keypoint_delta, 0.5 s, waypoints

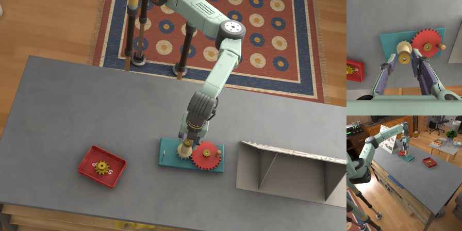R 228 1334 644, 0 100 0, 98 0 -17, 38. Base. Camera 1461, 11 87 48, 99 -13 0

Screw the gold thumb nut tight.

R498463509480501492523499490 B500500500
